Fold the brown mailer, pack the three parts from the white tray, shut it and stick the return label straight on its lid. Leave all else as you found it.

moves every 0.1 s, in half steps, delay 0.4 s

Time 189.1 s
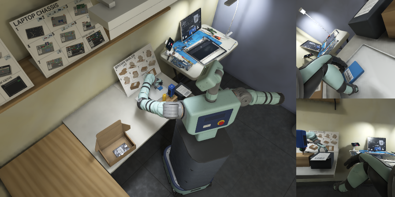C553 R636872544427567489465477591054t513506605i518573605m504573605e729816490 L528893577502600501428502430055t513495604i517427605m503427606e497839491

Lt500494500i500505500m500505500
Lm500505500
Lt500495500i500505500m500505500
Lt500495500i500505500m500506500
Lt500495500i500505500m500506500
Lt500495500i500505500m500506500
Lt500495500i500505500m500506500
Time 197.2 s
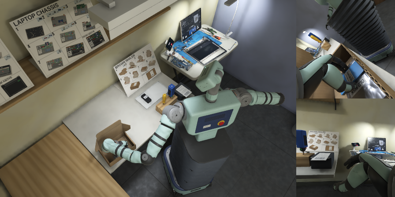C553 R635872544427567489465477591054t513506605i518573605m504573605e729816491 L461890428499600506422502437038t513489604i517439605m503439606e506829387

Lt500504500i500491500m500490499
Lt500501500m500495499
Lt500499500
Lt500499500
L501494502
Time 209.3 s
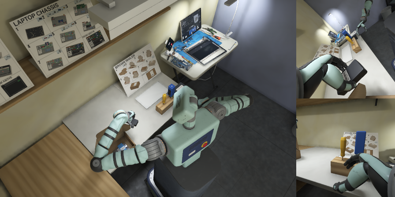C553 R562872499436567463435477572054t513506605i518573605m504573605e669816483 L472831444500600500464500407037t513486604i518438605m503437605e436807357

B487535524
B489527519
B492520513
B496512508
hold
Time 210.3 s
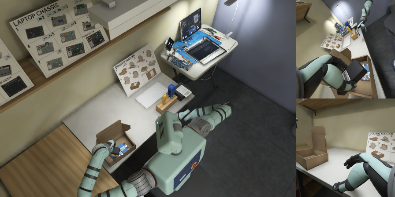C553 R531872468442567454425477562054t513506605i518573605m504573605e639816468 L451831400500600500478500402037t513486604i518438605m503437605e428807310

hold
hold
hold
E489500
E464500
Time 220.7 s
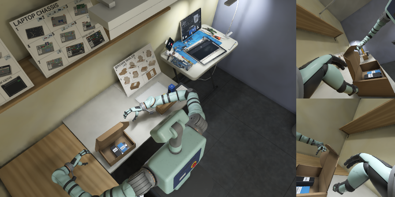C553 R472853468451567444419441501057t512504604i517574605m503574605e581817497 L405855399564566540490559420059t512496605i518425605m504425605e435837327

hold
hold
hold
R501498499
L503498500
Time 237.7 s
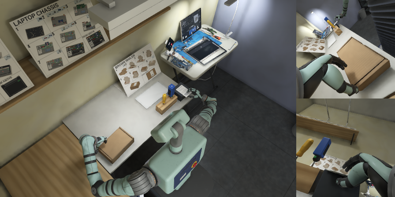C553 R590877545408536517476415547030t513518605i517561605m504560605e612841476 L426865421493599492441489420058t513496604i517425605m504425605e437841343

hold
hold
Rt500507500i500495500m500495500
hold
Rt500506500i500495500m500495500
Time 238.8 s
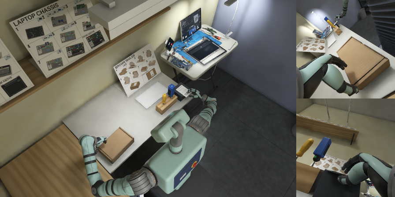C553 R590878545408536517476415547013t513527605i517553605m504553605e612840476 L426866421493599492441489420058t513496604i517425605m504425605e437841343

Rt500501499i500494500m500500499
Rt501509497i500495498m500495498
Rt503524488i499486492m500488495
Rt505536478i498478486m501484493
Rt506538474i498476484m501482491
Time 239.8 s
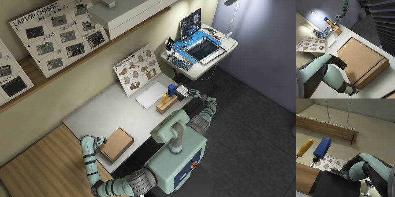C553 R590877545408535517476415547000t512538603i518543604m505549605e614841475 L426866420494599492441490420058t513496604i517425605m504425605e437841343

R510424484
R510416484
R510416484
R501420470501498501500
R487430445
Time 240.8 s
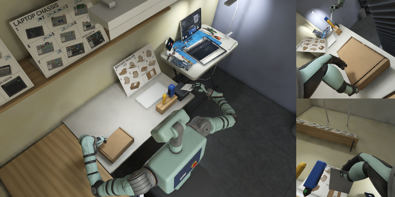C553 R590845531408536517475415547000t512538603i518543604m504547605e648825448 L426866421494599492441489420058t513496604i517425605m504425605e437841343

R419496408504496504500e491532441
R416496411504496504500
R416496411504496504500
R416496411504496504500
R415496413504496504500t509534475
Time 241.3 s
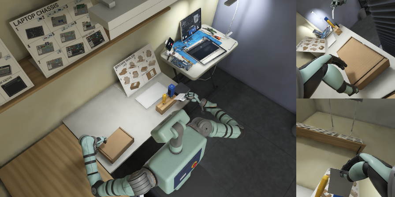C553 R572842504407533517477413544000t512538603i518543604m504547605e651830427 L426866421494599492441489420058t513496604i517425605m504425605e437841343

R415496413
R416498411503496503500
R436496431503496503500
R470496468t508533477i498475484
R493498493501498501500
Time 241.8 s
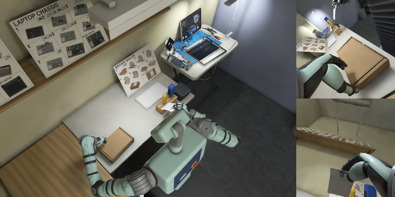C553 R548842480406529516480411542000t512538603i518543604m504547605e645839415 L426866420493599492441489420058t513496604i517425605m504425605e437841343

R500500500t507531480i498476485m501487493
R501500499t506525486i499480489m500490495
Rt506523487i499481489e507494510
Rm502492495e521480532
Re530468549
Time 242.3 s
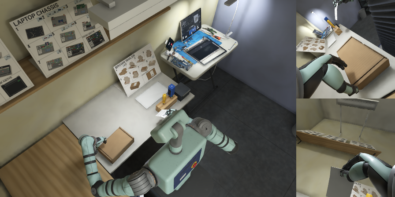C553 R540841471405527515481410540000t513539603i517544605m503546605e642843411 L426866420494599492441490420058t513496604i517425605m504425605e437841343

Re529464556
Re526460562
Re524456566
Re519450578
Re513444589
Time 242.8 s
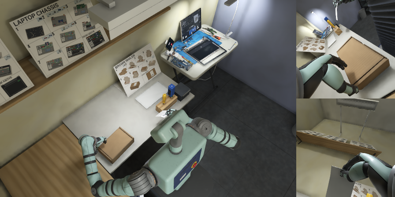C553 R540841471405527515480410540000t513538603i517545605m502546604e647837421 L426866420494599492441490420058t513496604i517425605m504425605e437841343

Re503440596
R499498499e491438603
Re478438605
Re468436603
Re457444595
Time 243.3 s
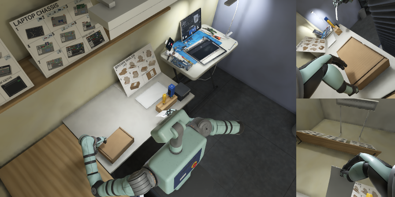C553 R540841471405527515481410540000t513538603i517545605m502546604e651822443 L426866420494599492441490420058t513496604i517425605m504425605e437842343

Rt505528483i499476486m502490495e466464562
R501496499t505525487i499478488m502491496
Rt504523488i499479489m501492496
hold
Rt504523487i499479488
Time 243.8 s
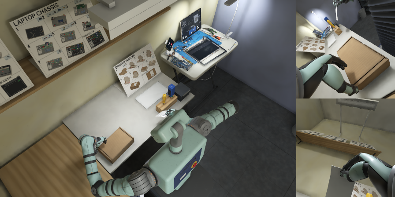C553 R540842471405527515481410540000t513539603i517545605m503546604e642807468 L426866421494599492441489420058t513496604i517425605m504425605e437842343

R486500492
R442506471501500501500
R404510452t504524486i499478488m501491495
R389510444501498501500t505528483i499476485m502490494
R389510441503496503500t506531479i499474483m502489493
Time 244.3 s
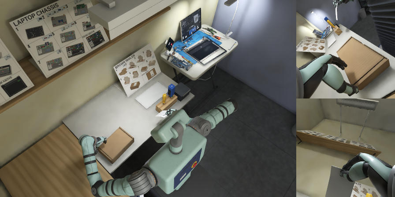C553 R539842471405527515481410540000t513538603i517545605m503546605e642808468 L426866420493599492441490420058t513496604i517425605m504425605e437841343

R388512442t506533478i498472482m501488493e409620475
R388512442503496500500
R387510441503496500500
R388512442501496501500t505533477i498473482
R389512441501496501500
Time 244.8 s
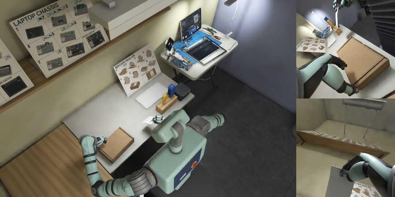C553 R509846456404524516483409538000t514538603i517544605m507545604e625846460 L426866420493599492441489420058t513496604i517425605m504425605e437841343

R389512444503496500500
R389512444503498500500
R398518447501498501500e390520472
R422534459501498501500
R449546475
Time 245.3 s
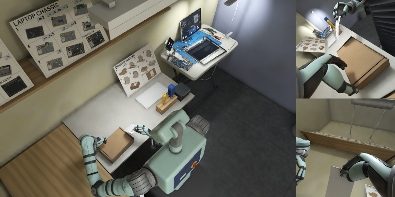C553 R478849440403522514485408535000t514538603i518544605m507545604e594866448 L426866420493599492441490420058t513496604i517425605m504425605e437841343

R477550489
R497546497
R504538499t505529481i498475484m497489494
R503532500t504523487i498479488m497491495
R501526501
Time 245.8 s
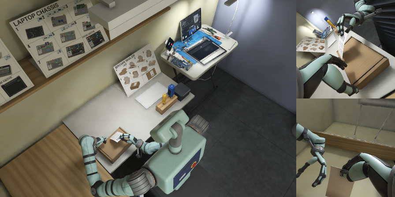C553 R459860431403520514486407534000t514538603i518544605m507545604e574868443 L425866420494599492441490420058t513496604i517425605m504425605e437842343

R501520499m500492496
R501510499
hold
hold
hold
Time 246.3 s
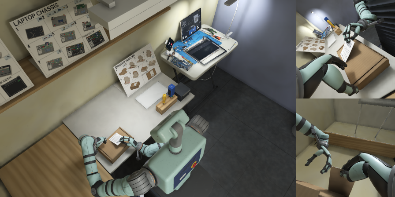C553 R459869430403520513485407534000t513538603i518544605m504546605e573868443 L426866420494599492441490420058t513496604i517425605m504425605e437842343

hold
R504498501
hold
hold
R503502500494498494500 L530500513
R501506501489498486500 L555504527
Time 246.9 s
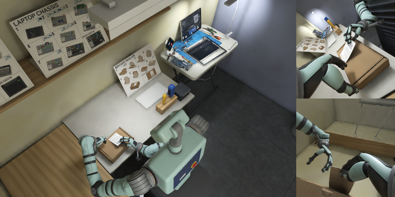C553 R459870431403521513485407534000t513538603i518544605m504546605e573868443 L426866420494599492441490420058t513496604i517425605m504425605e437842343

R501506504487498484500 L565504531
R501506504487498484500e508500497 L564504529
R500506503484498485500 L554508525
R500506500486498486500 L544512521e521520521
R500504500493498490500t505523488 L530518513
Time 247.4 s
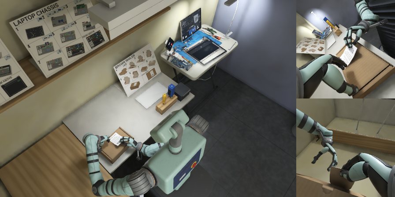C553 R459871431405529510477411540000t513538603i518544605m504546605e575869442 L435867425493599492441489420058t513496604i517425605m504425605e439844345

L516520507
R503496500500500500500 L508520503
L504518499
L501512499
L500510500
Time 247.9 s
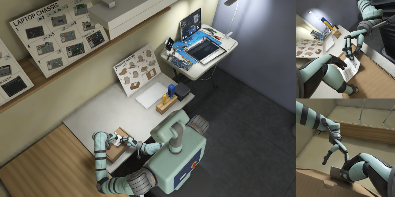C553 R459874431409540506467418547000t513538603i518544605m504546605e577869440 L445872430494599492441489420058t513496604i517425605m504425605e444848350

Rt505525486i498478487m500491495 L503510500i501500500
Rt506529483i498476485m500491495 L501512499
R503494497t507533479i498474483m500490494 L501514499
Rt507534477i498473481m501490494 L501516499
L500516497i499498501m499499501
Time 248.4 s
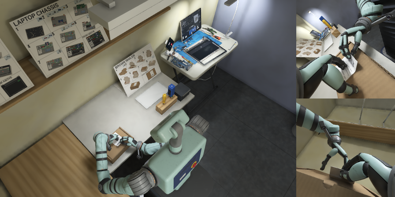C553 R459874432409540506467418547000t513537604i518544605m504545604e577869441 L445875431494600492441490420058t513496604i518426605m504425605e446850349

hold
Lm499498502
Li499497500
Rt505527484i498479487m500492495 Li499496500
Rt502510496i499492496m500497498
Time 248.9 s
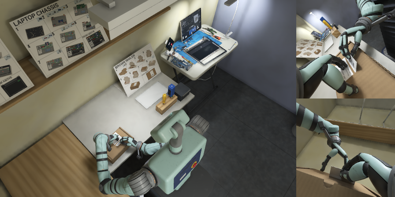C553 R459874432409540506467418548000t513537603i517544605m504544604e576869441 L445876431495600494440492420057t513496604i518427605m504426604e446851349

R501490499t500499500i500501500m500501500 Li499495500m499497502
R501488501t500499500i500501500m500501500
R501490501t501499500i500502500m500502500
R500492503t502500499i500503500m500503500 Li499495499
R501492501t502496499i500506500m500506500 Li500494499
R508494494t502493499i500506500m500506500 Lm500497501
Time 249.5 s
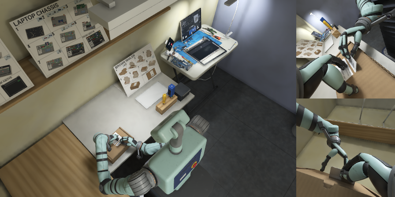C553 R459873432408540506467418547000t512534604i517545605m504545604e576869441 L445876431495600494440492420057t513496604i518427606m503426605e446851349

R517494489t502493500i500505501m499505501 Lm500496502
R520492486t503497499
R523492480t505500499 Li500498500m499495502
R525494480t506502499i500501500 Li499500500
R525492480t507504499 Li499501500
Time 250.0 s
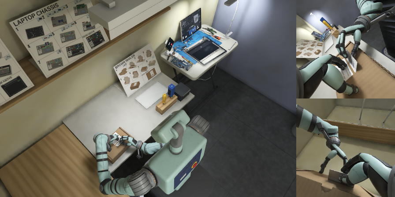C553 R459873431408540506467418547015t510524605i517551605m504552604e577869440 L445876431495600495440492420059t513496604i517424605m504427604e446851349

R517494486t508505499 Li499502501m497494503
Rt508505499 Li500503501
Rt508505499 Li500504501m497494503
Rt508505500 Li500504500m496494502
Rt507505500 Li500505500m496493502
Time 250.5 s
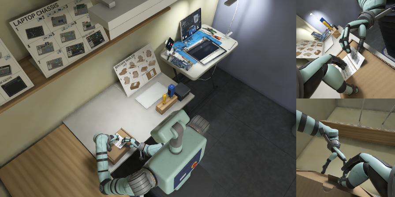C553 R464872428408540506468418547020t510521604i517553605m503553605e581870438 L446876431495600495440493420060t513496604i518422605m505426604e446851349

L494520497
R501496496 L494522497i500504500m496492502
R503494494t504502500 Li500504500
R504496496t497499500
R504494496t495498500 L496522499m497492503
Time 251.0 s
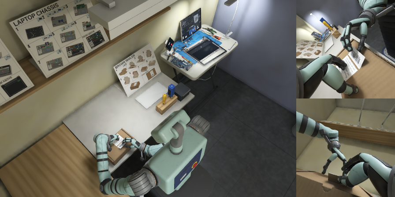C553 R465872427408539506468418547015t513525604i517554605m503553605e582870438 L446876431495600495440493420058t513496604i518424605m504427605e447851349

R504494496 Li501504501m497492503
R506494497 L494522497m498491503
R506494497 Lm498490503
R504494496
R504494496
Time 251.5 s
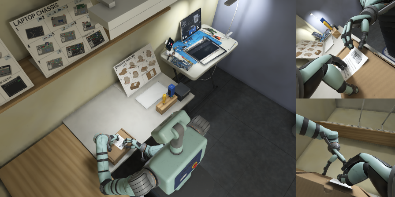C553 R466871426408540506468418547015t514526604i517554605m503553605e583870436 L446876431495600495440493420058t513496604i517425605m503427605e447851349

R503496497 Li501504500m498490502
Lm498489502
R497498503
hold
Li500502500
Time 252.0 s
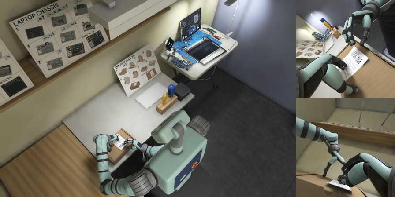C553 R468869424408540506468418547015t513525604i517554605m503553605e585870435 L446876431495600496440493420058t513496604i518425606m503426605e447851349

Lm499489502
R497500503
R496500504 Li499501500
R496500504
Lm499488503
R497500503
Li499500500
R506496508t500495500i500505500m500505500 L497516500
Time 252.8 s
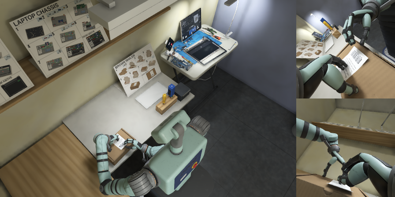C553 R468869424408539506468418547015t513525604i517554605m503553605e585870435 L446876430495600496440493420058t513496604i518427605m503426605e447851348

R521492524t500489500i500510500m500511500 L497502500i500499500
R537486539t500485500i500515500m500515500 L504488496
R544478549t500487500i500512500m500512500e545486539 L521482484i501499500m499490500e497496492
R547472558m500507500 L538480470m500499499e501502479
R548468565m500503500 L551488457499502501500i500499500m501508498e506508466
R546466568 L549500459m501510498e511512466
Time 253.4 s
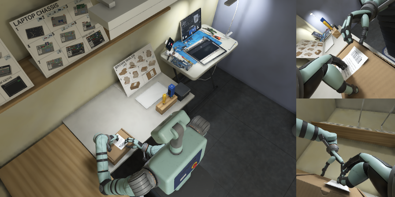C553 R471868428408540506467418547029t513519604i517561605m503561605e590870438 L445875430494600494441492420060t513496604i517427605m503421608e445850348

R543466571 L527512476e513512482
R543466573 L508518491e513510493
R541466575 L503520497
R536470561 L501514499m500501500
R520484531 L501508499
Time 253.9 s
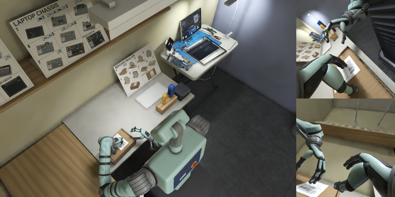C553 R483861446408540505467418547049t513508604i517570605m503570605e603862453 L455873422493599493440490421059t513496604i518426605m503423606e448853341

L499500499
L496484501497500500500
L484472510m500499501
L465478530
L449488545e487482550
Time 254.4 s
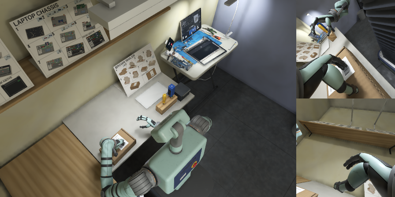C553 R491854460408540505467418547049t513508604i517570605m503570605e611854462 L456876422494600493440490420058t513496604i517426605m503426605e449854340

L445492550e492484554
L452500543
L472510523
L490516507
L499518499
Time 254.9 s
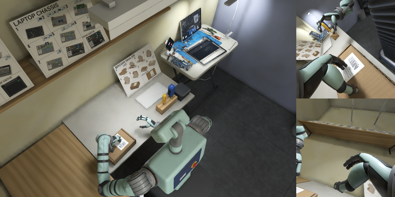C553 R491854460408540506467418547049t513508604i517570605m503570605e611854462 L447872429494599491440490421059t513496604i517426605m503425606e444848350

L500514497
R501498499 L500510497
hold
hold
Lm501500501
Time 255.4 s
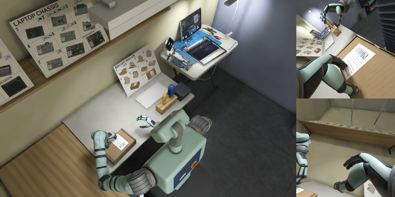C553 R491854460408540506468418547049t513508604i517570605m503570605e611854462 L442875434494600492440490421059t513496604i517426605m503425605e445848353

hold
R501496496
hold
hold
hold
Rt500496500i500504500m500504500 L500490497t500504500i500494500m500495501
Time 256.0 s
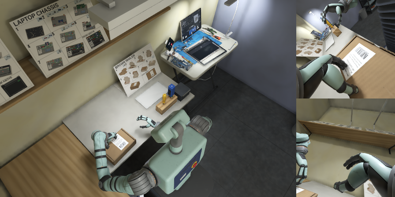C553 R491854460408540506468418547049t513508604i517570605m503570605e611854462 L442876434494600493440491421058t513496604i518426605m503425605e445849353

Rt500491500i500510500m500510500 L497470492t500510500i500487499m500487501
Rt500486500i500514500m500514500 L487454476t500510500i500489500
Rm500511500 L477450455i500495500m500494500
L467454436m500499499e474478452
Ri500501500 L462458425e477480444
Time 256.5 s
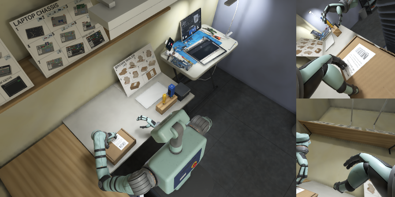C553 R491854460408540506467418547057t513504604i517575606m503575605e611854462 L441873434494599492440490421069t512501605i518419605m504420606e444847353

L459460422e476474439
L456462422e477470438
L456462422e480466438
L462464428e484468442
L477476455
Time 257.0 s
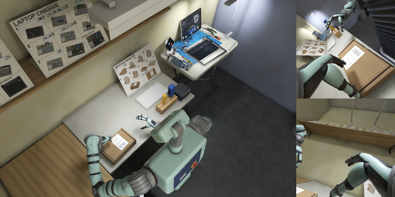C553 R491854460408540506467418547079t513493604i517586605m503585605e611854462 L432861417493599492440490420081t513507604i518414605m504414605e437841338

hold
hold
hold
hold
hold
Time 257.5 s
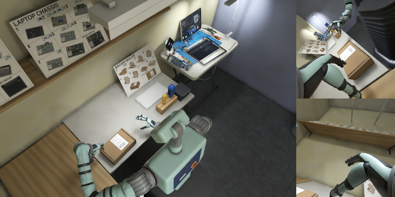C553 R491854460408540506467418547079t513493604i517585606m503585605e611854462 L424854402494599492440490421081t512507604i518414605m504414605e434835326

R504496499
L503496500
L503496500
R501498499
hold
hold
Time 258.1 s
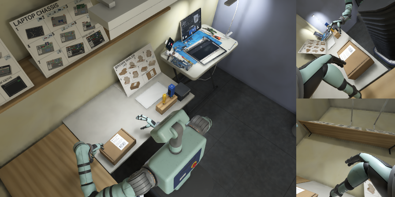C553 R491854460408540506467418547079t513493604i517585606m503585605e611854462 L424854403494599492440490421081t512507604i518414605m504414605e434835326

hold
hold
hold
hold
hold
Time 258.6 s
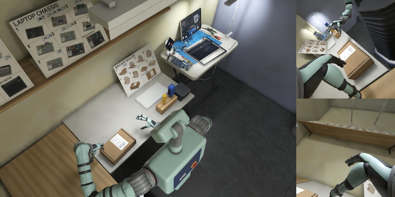C553 R491854460408540506467418547079t513493604i517585606m503585605e611854462 L424854403494599492440490421081t512507604i518414605m504414605e434835326

hold
hold
hold
hold
hold
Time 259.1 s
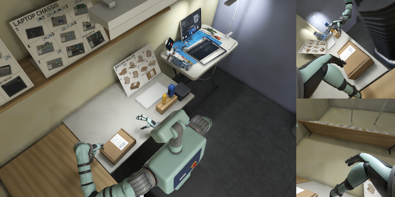C553 R491854460408540506467418547079t513493604i517585606m503585605e611854462 L424854403494599492440490421081t512507604i518414605m504414605e434835326

done
